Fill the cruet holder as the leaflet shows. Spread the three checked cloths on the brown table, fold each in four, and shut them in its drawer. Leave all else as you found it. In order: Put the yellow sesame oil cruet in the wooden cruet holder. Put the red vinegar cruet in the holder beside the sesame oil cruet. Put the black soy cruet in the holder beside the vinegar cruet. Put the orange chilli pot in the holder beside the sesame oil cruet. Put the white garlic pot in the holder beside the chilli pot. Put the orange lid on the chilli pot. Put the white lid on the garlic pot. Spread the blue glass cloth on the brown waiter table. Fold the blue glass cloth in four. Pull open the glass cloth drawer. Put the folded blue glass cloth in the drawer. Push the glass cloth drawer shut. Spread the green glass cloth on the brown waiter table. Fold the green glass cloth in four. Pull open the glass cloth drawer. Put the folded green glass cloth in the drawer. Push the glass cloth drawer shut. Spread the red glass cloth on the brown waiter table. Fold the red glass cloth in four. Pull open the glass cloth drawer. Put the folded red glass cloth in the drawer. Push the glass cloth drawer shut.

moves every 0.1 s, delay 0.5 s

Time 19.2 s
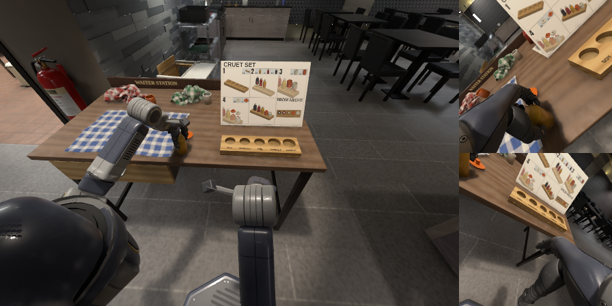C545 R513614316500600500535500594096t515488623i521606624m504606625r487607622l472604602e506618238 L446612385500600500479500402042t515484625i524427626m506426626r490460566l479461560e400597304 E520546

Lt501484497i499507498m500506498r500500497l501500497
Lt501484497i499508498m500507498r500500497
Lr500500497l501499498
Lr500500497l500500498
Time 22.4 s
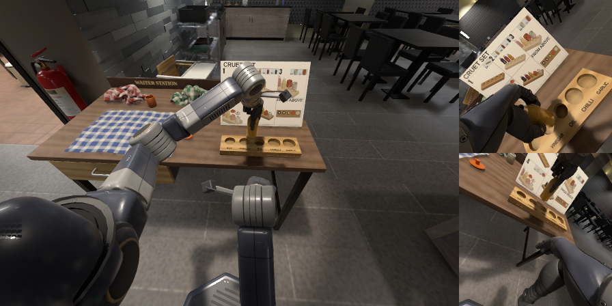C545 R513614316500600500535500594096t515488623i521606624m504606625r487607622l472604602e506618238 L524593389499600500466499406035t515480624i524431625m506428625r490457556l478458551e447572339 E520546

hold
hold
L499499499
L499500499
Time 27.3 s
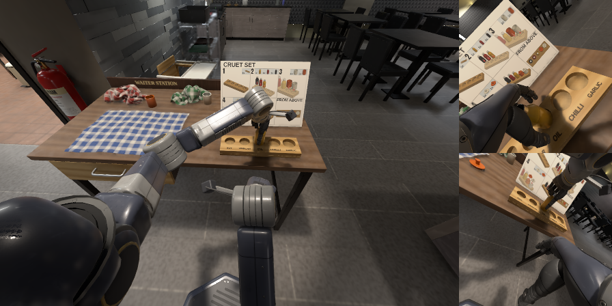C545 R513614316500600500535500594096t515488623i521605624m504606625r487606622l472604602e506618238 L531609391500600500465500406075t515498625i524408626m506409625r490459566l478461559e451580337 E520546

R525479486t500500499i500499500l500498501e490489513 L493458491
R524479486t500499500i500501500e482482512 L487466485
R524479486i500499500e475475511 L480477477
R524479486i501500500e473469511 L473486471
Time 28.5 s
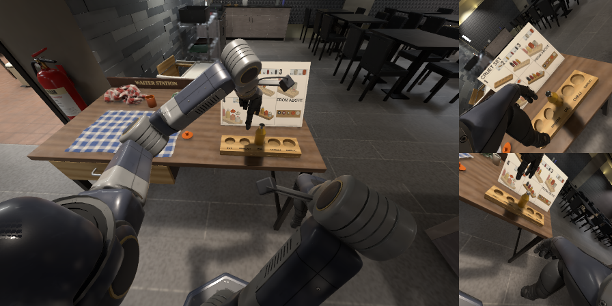C545 R539592302500600500535500594075t515502625i521591625m504592625r488593622l472593608e489596250 L514578374500600501465501406075t515498625i524408626m506409625r490459566l478461559e439568339 E520546

R531486493e514457529 L466497463e459485479
R531485493i500499500e524470536 L466496462e453477472
R528486493e529484538 L469497465e455476468
R525489494e528487531 L474498470e462479468
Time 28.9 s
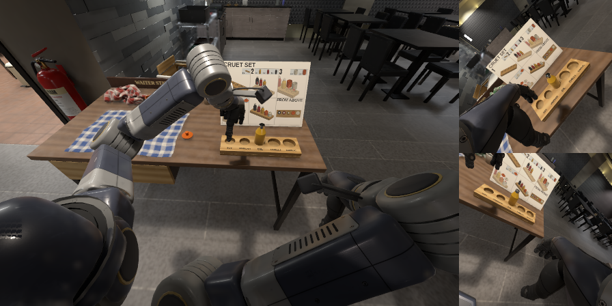C545 R551584298500600500535500594075t515502625i521592625m504592625r488593622l472593608e483573260 L498576358500600501465501406075t515498625i524408626m506409625r490459566l478461559e423568334 E520546

R519492496e521490521 L481498477e473485473
R512494496e516496515 L488498485e483492479
R506496498e509501509 L494499492e492497488
L498499496499500500500
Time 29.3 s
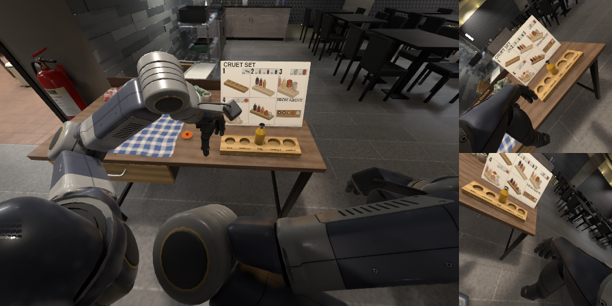C545 R565578296500600500535500594075t515502625i521592625m504592625r488593622l472593608e489554273 L483575342500600501465501407075t515498625i524408626m506409625r490459566l478461559e406562325 E520546

hold
hold
R501500498
hold
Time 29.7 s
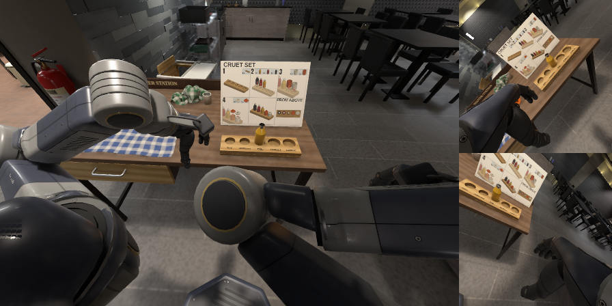C545 R573574294500600500535500594075t515502625i521591625m504592625r488593622l472593608e499549284 L474574332500600501465501406075t515498625i524408626m506409625r490459566l478461559e393555313 E520546

hold
Re506512507
Re513522513
Re511519511
hold
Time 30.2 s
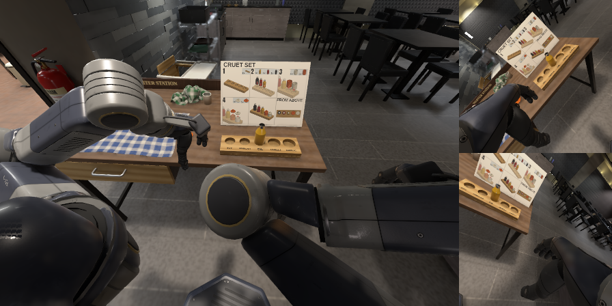C545 R574574294500600500535500594075t515502625i521591625m504592625r488593622l472593608e500550285 L473574331500600500465500406075t515498625i524408626m506409625r490459566l478461559e392555312 E520546

hold
R500500498
hold
hold
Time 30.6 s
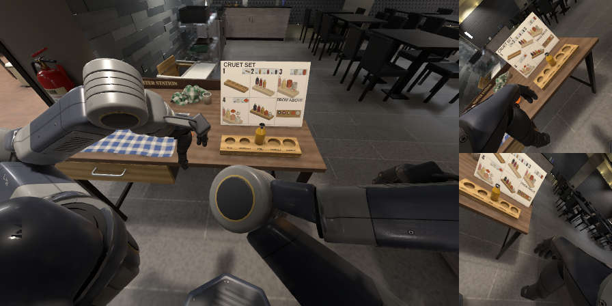C545 R574574294500600500535500594075t515502625i521591625m504592625r488593622l472593608e503554288 L473574332500600500465500406075t515498625i524408626m506409625r490459566l478461559e392555312 E520546

hold
B501495502
B503488507
B506479512
B508470516
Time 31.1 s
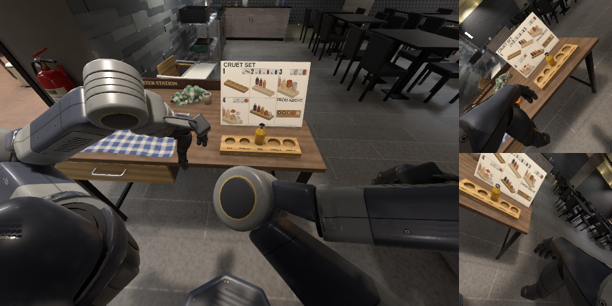C545 R574574294500600500535500594075t515502625i521591625m504592625r488593622l472593608e504556289 L473574331500600500465500406075t515498625i524408626m506409625r490459566l478461559e392555312 E520546

B511462519
B513455523
B514449527
B515445530
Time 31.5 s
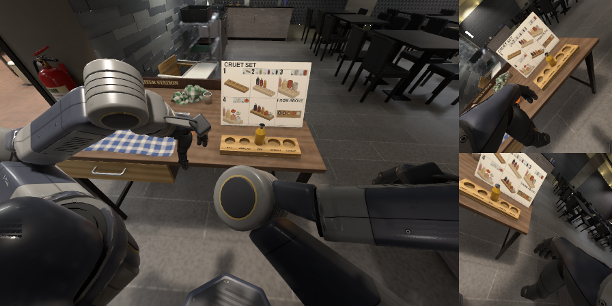C545 R574574294500600500535500594075t515502625i521591625m504592625r488593622l472593608e505556289 L473574331500600500465500406075t515498625i524408626m506409625r490459566l478461559e393555313 E520546

B517441532
B519437533
L501500500 B519435535
B519435535
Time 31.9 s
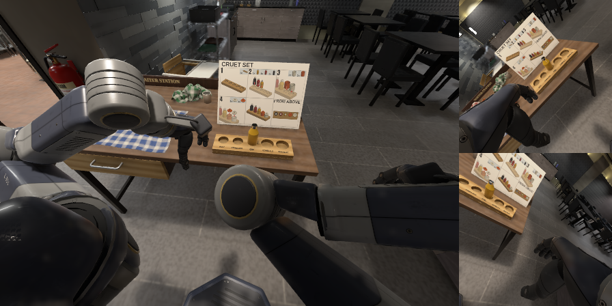C545 R574574294500600500535500594075t515502625i521591625m504592625r488593622l472593608e503556289 L473574331500600500465500407075t515498625i524408626m506409625r490459566l478461559e391555314 E520546

B519435535
B518437534
B517440532
B516444530
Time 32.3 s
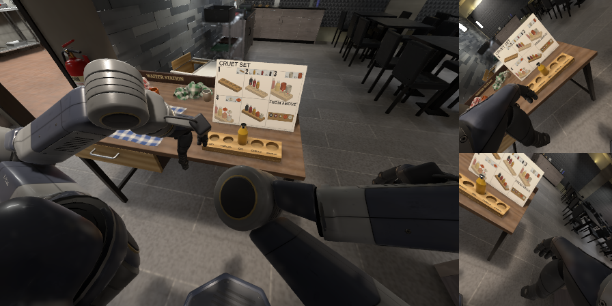C545 R574574294500600500535500594075t515502625i521591625m504592625r488593622l472593608e502556289 L473574332500600500465500406075t515498625i524408626m506409625r490459566l478461559e390555315 E520546

B515448528
B513454524
B511461520
B509469517
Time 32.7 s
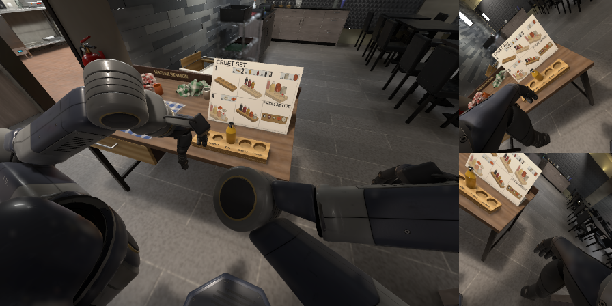C545 R573574294500600500535500594075t515502625i521591625m504592625r488593622l472593608e501556289 L473574332500600500465500406075t515498625i524408626m506409625r490459566l478461559e389555314 E520546

B506477513
B504485508
hold
hold
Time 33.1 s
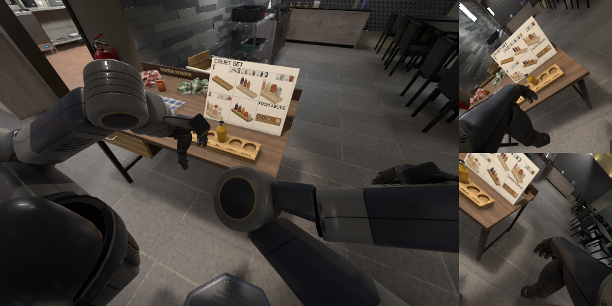C545 R573574294500600500535500594075t515502625i521591625m504592625r488593622l472593608e502556289 L473574332500600500465500406075t515498625i524408626m506409625r490459566l478461559e390555313 E520546

hold
hold
hold
hold
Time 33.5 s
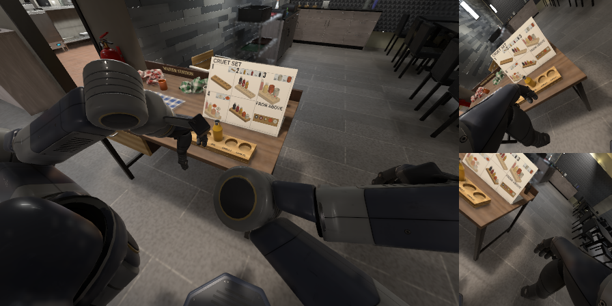C545 R573574294500600500535500594075t515502625i521591625m504592625r488593622l472593608e503556289 L473574332500600500465500406075t515498625i524408626m506409625r490459566l478461559e391555313 E520546

B500499501
B500495505
B500489512
B501483518
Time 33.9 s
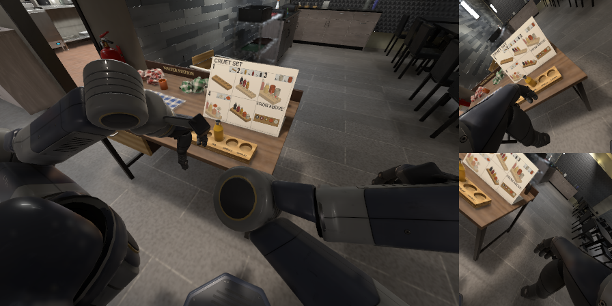C545 R574574294500600500535500594075t515502625i521591625m504592625r488593622l472593608e505556288 L473574332500600500465500406075t515498625i524408626m506409625r490459566l478461559e393555312 E520546

B501478524
B502472530
B502466537
B502461542
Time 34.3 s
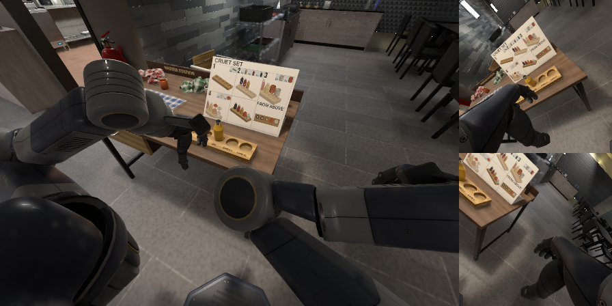C545 R574574294500600500535500594075t515502625i521591625m504592625r488593622l472593608e505556288 L473575332500600500465500406075t515498625i524408626m506409625r490459566l478461559e393555313 E520546

B503457547
B504452552
B504448557
B505444562
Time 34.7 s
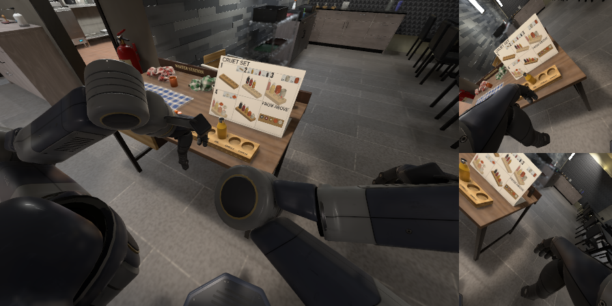C545 R574574294500600500535500594075t515502625i521591625m504592625r488593622l472593608e504556289 L473574332500600500465500407075t515498625i524408626m506409625r490459566l478461559e392555315 E520546

B505440565
B506437568
B506435571
B506432574
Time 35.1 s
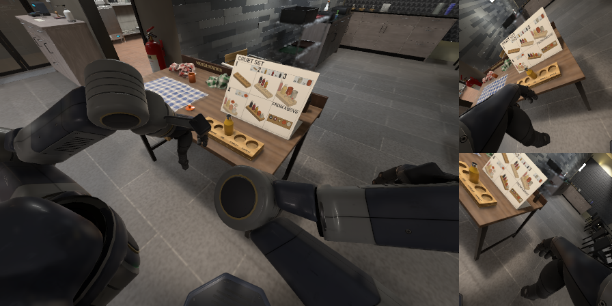C545 R574574294500600500535500594075t515502625i521591625m504592625r488593622l472593608e504556290 L473574332500600500465500406075t515498625i524408626m506409625r490459566l478461559e392555316 E520546

B506430576
B507429577
B508429578
B507428579
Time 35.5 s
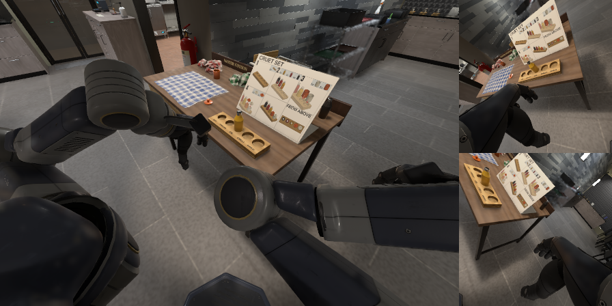C545 R574574294500600500535500594075t515502625i521591625m504592625r488593622l472593608e505556289 L473574332500600500465500406075t515498625i524408626m506409625r490459566l478461559e393555313 E520546

B507428579
B507429578
B507430576
B506431575
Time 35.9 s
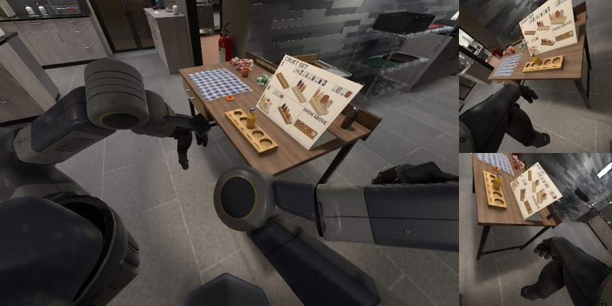C545 R574574294500600500535500594075t515502625i521591625m504592625r488593622l472593608e503556290 L473574332500600500465500406075t515498625i524408626m506409625r490459566l478461559e391555317 E520546

B506433573
B506436570
B506439566
B505443563
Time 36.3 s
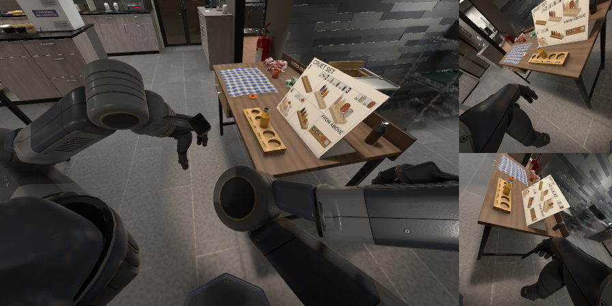C545 R574574294500600500535500594075t515502625i521591625m504592625r488593622l472593608e502556290 L473574332500600500465500406075t515498625i524408626m506409625r490459566l478461559e391555317 E520546

B504446559
B504450554
B503454549
B503460544
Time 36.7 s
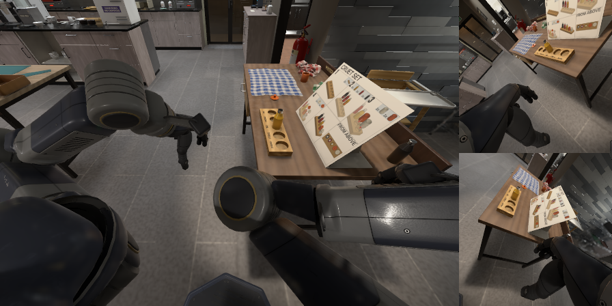C545 R574574294500600500535500594075t515502625i521591625m504592625r488593622l472593608e504556289 L473574332500600500465500406075t515498625i524408626m506409625r490459566l478461559e392555313 E520546

B502465539
B502470533
B501475527
B501480521
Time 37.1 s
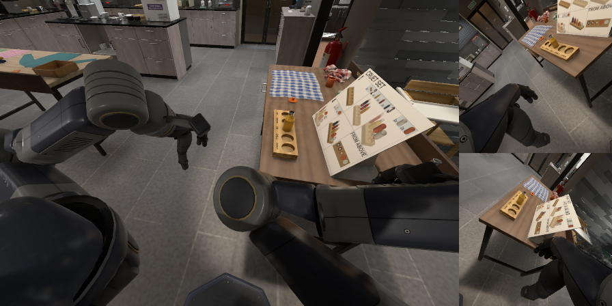C545 R574574294500600500535500594075t515502625i521591625m504592625r488593622l472593608e503556290 L473574332500600500465500406075t515498625i524408626m506409625r490459566l478461559e391555316 E520546

B500486515
B500492509
hold
B501495500
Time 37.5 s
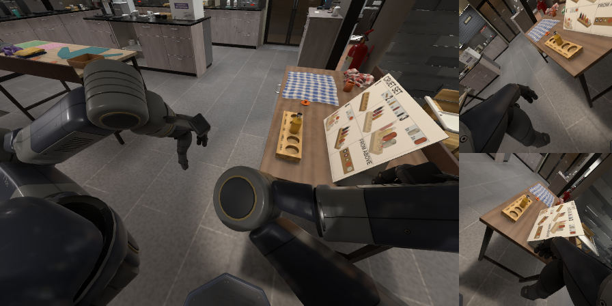C545 R574574294500600500535500594075t515502625i521591625m504592625r488593622l472593608e503556289 L473574332500600500465500406075t515498625i524408626m506409625r490459566l478461559e391555314 E520546

B501487499
B502477500
B502470500
B503463500
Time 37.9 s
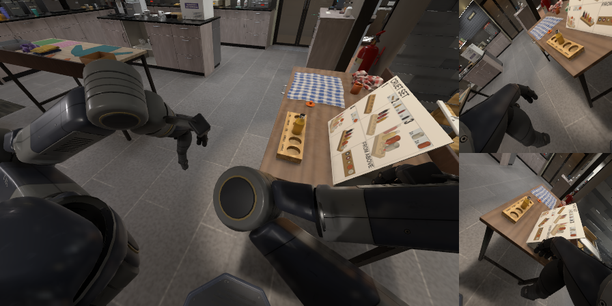C545 R573574294500600500535500594075t515502625i521591625m504592625r488593622l472593608e504556289 L473574332500600500465500406075t515498625i524408626m506409625r490459566l478461559e392555313 E520546

B503456500
B504450500
B504445500
B505441500
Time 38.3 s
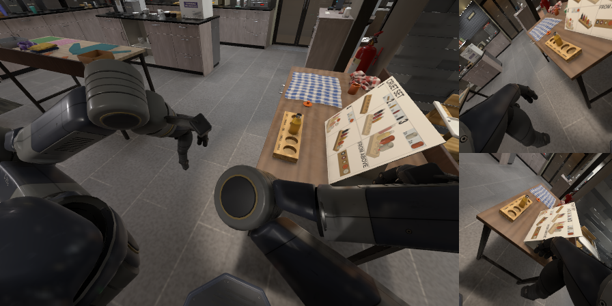C545 R574574294500600500535500594075t515502625i521591625m504592625r488593622l472593608e504556289 L474575331500600500465500406075t515498625i524408626m506409625r490459566l478461559e392555313 E520546

B505437501
B505434501
B505432500
B505431500
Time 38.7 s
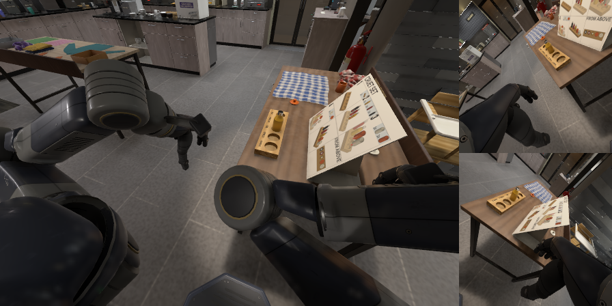C545 R574574294500600500535500594075t515502625i521591625m504592625r488593622l472593608e502556289 L473574332500600500465500406075t515498625i524408626m506409625r490459566l478461559e390555313 E520546

B505431500
B505432500
B505433500
B505436500
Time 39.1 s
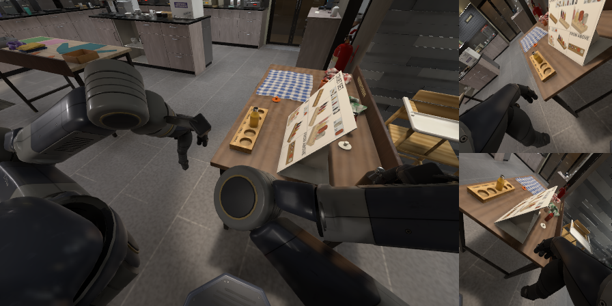C545 R574574294500600500535500594075t515502625i521591625m504592625r488593622l472593608e501556290 L473574332500600500465500406075t515498625i524408626m506409625r490459566l478461559e389555314 E520546

B505440500
B504444500
B504449500
B503455500
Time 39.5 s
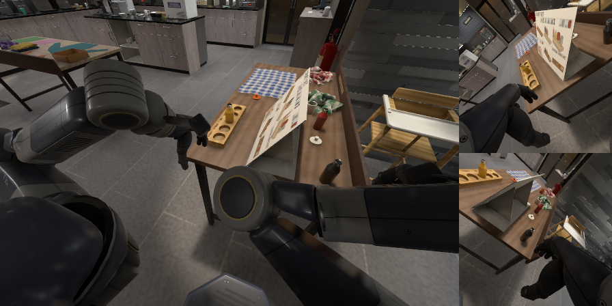C545 R574574294500600500535500594075t515502625i521591625m504592625r488593622l472593608e500556290 L473574332500600500465500406075t515498625i524408626m506409625r490459566l478461559e388555314 E520546

B503462500
B502469500
B502476500
B501484500
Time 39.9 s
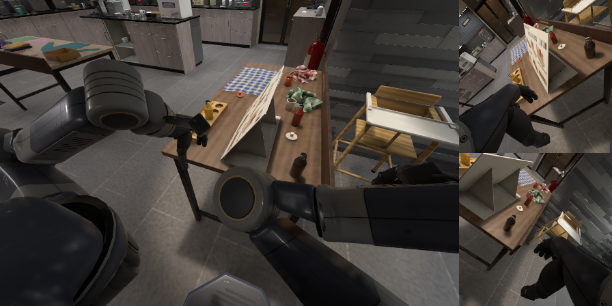C545 R573574294500600500535500594075t515502625i521591625m504592625r488593622l472593608e501556289 L473574332500600500465500406075t515498625i524408626m506409625r490459566l478461559e389555313 E520546

B501492500
hold
hold
hold
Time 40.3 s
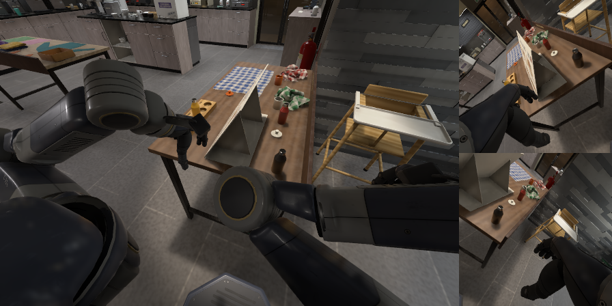C545 R573574294500600500535500594075t515502625i521591625m504592625r488593622l472593608e502556289 L473574332499600500465500406075t515498625i524408626m506409625r490459566l478461559e390555313 E520546

hold
hold
hold
R500496499e500496500 L500495499e501497500
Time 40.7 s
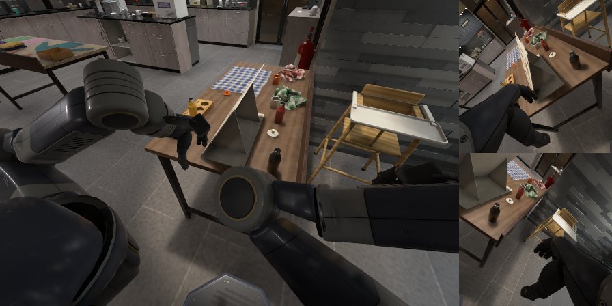C545 R574574294500600500535500594075t515502625i521591625m504592625r488593622l472593608e504556289 L473574332500600500465500406075t515498625i524408626m506409625r490459566l478461559e392555312 E520546

R500489499e500490500 L500489499e500490500
R500482498e500483500 L501483498e500483500
R501478498e501480501 L501478498e501479501
R501475499e501477501 L501474498e501477501
